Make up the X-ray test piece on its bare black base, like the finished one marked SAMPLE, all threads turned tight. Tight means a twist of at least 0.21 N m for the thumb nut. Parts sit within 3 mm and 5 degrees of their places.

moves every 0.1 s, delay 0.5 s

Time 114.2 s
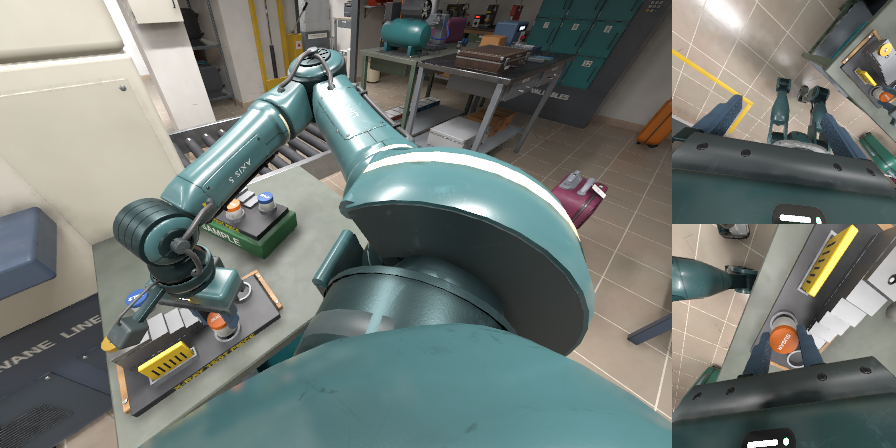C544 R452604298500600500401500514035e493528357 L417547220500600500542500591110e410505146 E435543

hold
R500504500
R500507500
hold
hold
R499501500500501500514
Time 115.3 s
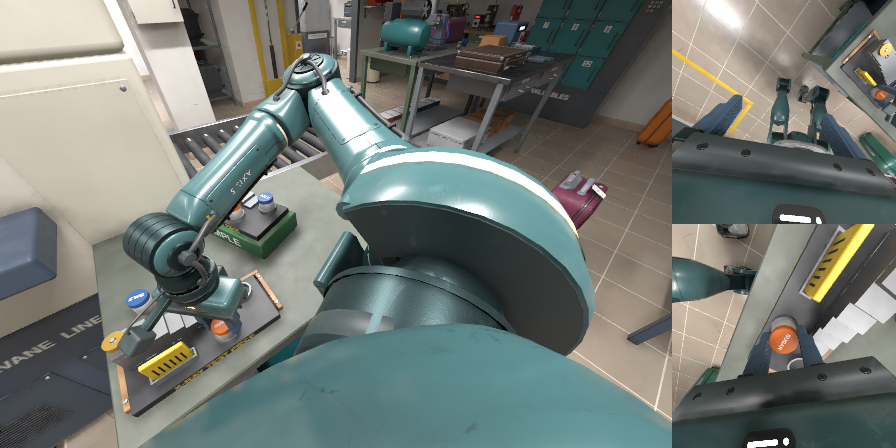C544 R451608298500600500401500514035e491529357 L417547220500600500542500591110e410505146 E435543

R497483501500501500500
R491467502500503500506
R472468507500509500500
R451481514500515500500e481490490
R438492518500519500500e472494486
R434499518500520500500e466500483
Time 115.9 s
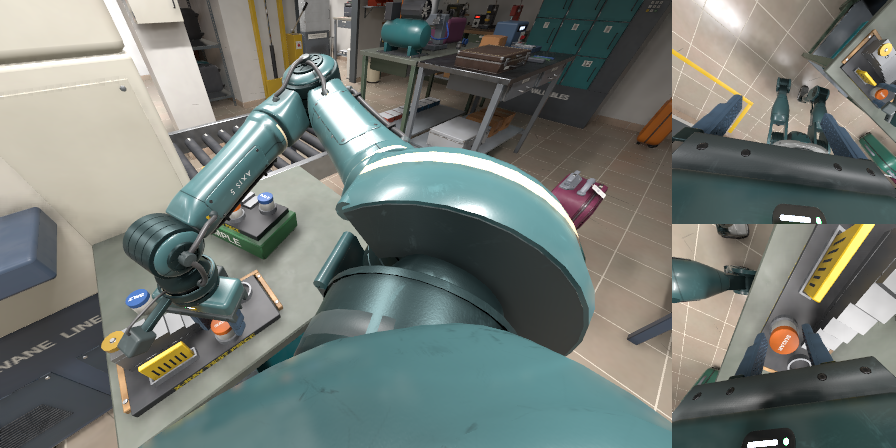C544 R451609298500600500401500515049e491530357 L417547220500600500542500591110e410505146 E435543

R434503518500521501500e464506481
R437504518500520501500e464508479
R450510515500516501500e470509481
R465515510501511501500
R482512505501506501500
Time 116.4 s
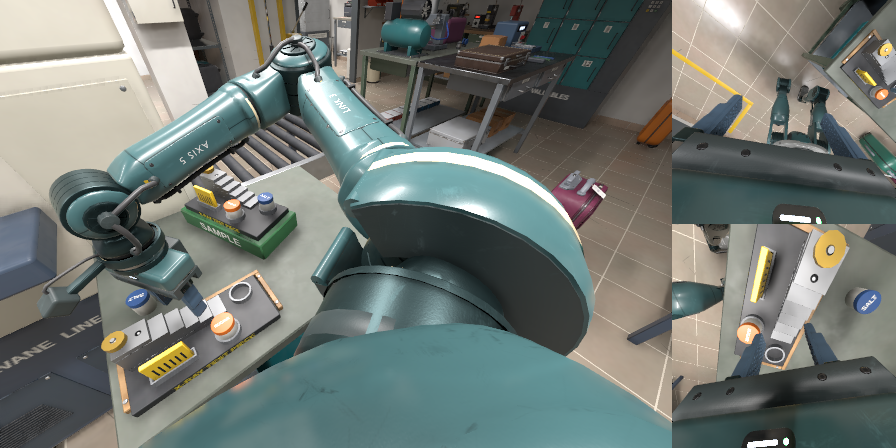C544 R433597303500600500406500534055e486524353 L417547220500600500542500591110e410505146 E435543

hold
hold
hold
R501514502
R501526503
